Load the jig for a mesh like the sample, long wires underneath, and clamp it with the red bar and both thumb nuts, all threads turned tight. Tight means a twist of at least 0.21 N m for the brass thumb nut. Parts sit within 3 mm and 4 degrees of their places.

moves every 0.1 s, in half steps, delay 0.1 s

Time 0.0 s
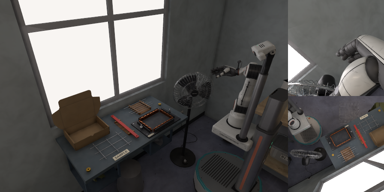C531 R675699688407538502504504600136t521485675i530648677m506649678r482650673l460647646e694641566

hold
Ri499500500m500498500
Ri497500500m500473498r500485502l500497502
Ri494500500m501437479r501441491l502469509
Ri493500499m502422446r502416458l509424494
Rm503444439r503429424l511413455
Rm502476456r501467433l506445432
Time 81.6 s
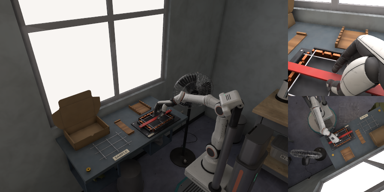C531 R529762598456582465436498577012t523543676i523589678m509564589r485561579l469559572e633684513

Rt499493500i499507500l500498505
Ri498506500m500501510r500497509l501497508
Rm500500509r500499506l500499505
Rm500501506r500500505l500500504
Rm499500503r500500503l501500502
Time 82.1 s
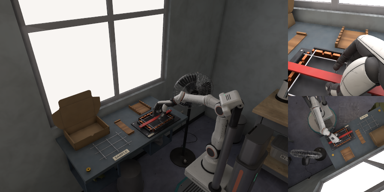C531 R529762598456582465436498577023t522536676i522597678m509563601r486558589l469556581e633684513

Rm499500503r500500503l501500502
Rl501500502
R502488498r500499502l501500502
R502470498m500499502r500499502
R502448500l501499501
R502432500
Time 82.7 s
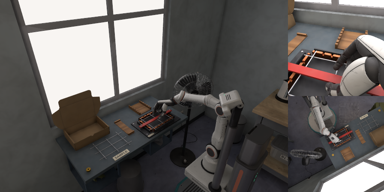C531 R530758598456582465436498577023t522536676i522598678m509562604r486557593l470556584e634683512

R500428500
R500440498
R500462500
R502482500
hold
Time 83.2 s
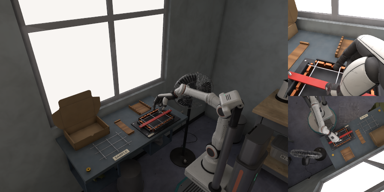C531 R530744598456583465436498577022t522536676i522598678m509561605r486557594l470555584e635683510

hold
hold
Rt499494502i500507502m500500507
Rt499479503i502519503m499507531
Rt500464502i507537502m497538561
Rt501461499i507540498m496571563
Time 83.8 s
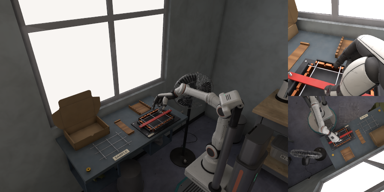C531 R530743598456582465436498577043t521523679i523611681m509563626r486557594l470555584e635683510

Rt501468496i508526497m499578539
Ri507514496m504546510
Rm504523500
hold
Ri500502500
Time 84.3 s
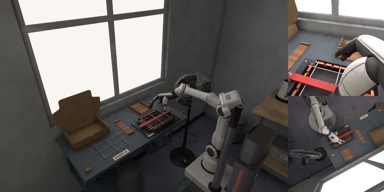C531 R530743598456582465436498577136t522484675i534648677m509647678r486557594l470555584e635683510

hold
hold
hold
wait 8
R482490478t500505501i500496501m500499500
R463486455502500500500t500511501i500490501m500494500
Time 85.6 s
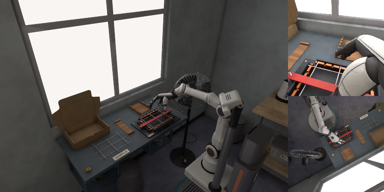C531 R529743598456582465436498577136t522484675i533649677m509649678r486557594l470555584e636683509

R445492434t500516501i500486501m500489500
R437506426503500503500t499513500i500488500m500488500
R431512423503498505500t499512500i500489500m500488500
R432514421503500505500t499513500i500489500m500488500
R434514422t500515500i500489500m500488500
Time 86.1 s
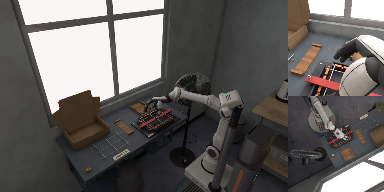C531 R512744579455583466436496576106t521505677i533629678m509633678r486557594l470555584e640684506

R432514421503500505500t500513500i500489500m500488500
R430512421t500511500i500489500m500488500
R432514421501500504500t500509500i500488500m500488500
R432512421503500505500t500509500i500488500m500488500
R430512419t500508500i500488500m500488500
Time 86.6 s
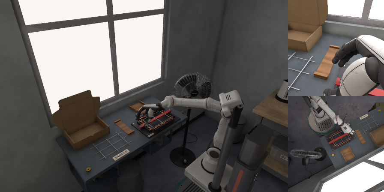C531 R493748558453582469436492576068t521523677i533611678m509614678r486557594l470555584e638684509

R433510424501498504500t500508500i500494500m500488500
R433512424501498504500t500502500i500494500m500495500
R432510421503500505500t500502500m500495500
R430508421t500503500
R431506423501500504500t501507499i500497499m500495499r500500499l500500499
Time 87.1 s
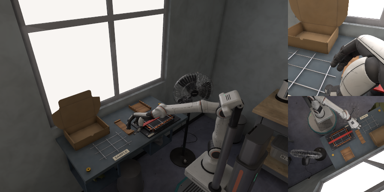C531 R474751536451582471436488576049t521531677i533600678m509601678r486557594l470555584e627684512

R433508424501500504500t500501500i500499500m500499500r500500501l500500501
R434508422501500506500t500501500r500500501
R432506421t500499500r500500501l500500501
R431506423501500504500
R433506426
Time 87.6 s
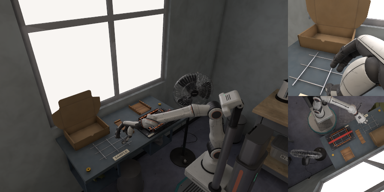C531 R456754516449581472436486575043t521534676i533599678m509599678r486557594l469555585e614686510

R433506424501500504500
R433506424501498504500
R434508422501498504500
R433508424501500504500
R431510423501500506500
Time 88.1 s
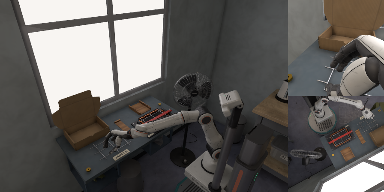C531 R437756495448581473435484574043t521534676i533599678m509599678r486557594l469555585e596693505

R431512423
R433516424
R438520429499500504500
R449522445
R461522463
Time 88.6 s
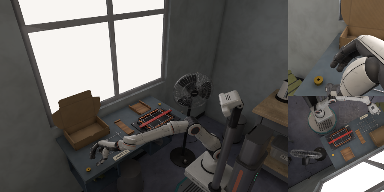C531 R417761472446580473435482574043t521534676i533599678m509599678r486557594l469555585e574710493

R481512485
hold
hold
hold
R502498500
